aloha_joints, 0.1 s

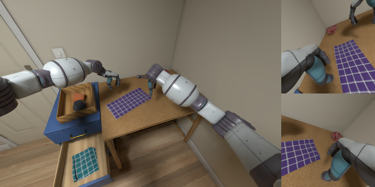R joints 66 32 -49 97 24 -91 61, 801 -177 971, -1 0 -100, 94 -35 0, 74, tips 21 11 153, 30 106 154, 6 105 154. L joints 100 33 -98 68 95 -42 -10, 897 124 967, -1 1 -100, -74 68 1, 44, tips 21 -26 153, 30 -90 155, 6 -90 154. Torso joints 524. Base. Head -7 41. Camera 166 -11 1506, 75 -9 -66, -12 -99 0
[1.746, 0.571, -1.704, 1.189, 1.660, -0.725, -0.173, 0.37, 0.021, -0.026, 0.153, 0.030, -0.090, 0.155, 0.006, -0.090, 0.154, 1.146, 0.567, -0.852, 1.690, 0.412, -1.591, 1.068, 0.62, 0.021, 0.011, 0.153, 0.030, 0.106, 0.154, 0.006, 0.105, 0.154, 0.524, 0.000, 0.000, 0.000, -0.120, 0.721]

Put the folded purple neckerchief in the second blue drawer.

[1.745, 0.570, -1.704, 1.187, 1.660, -0.725, -0.174, 0.37, 0.021, -0.026, 0.153, 0.030, -0.090, 0.155, 0.006, -0.090, 0.154, 1.147, 0.566, -0.852, 1.688, 0.412, -1.590, 1.068, 0.63, 0.021, 0.011, 0.153, 0.030, 0.106, 0.154, 0.006, 0.105, 0.154, 0.524, -0.003, 0.034, -0.043, -0.120, 0.721]
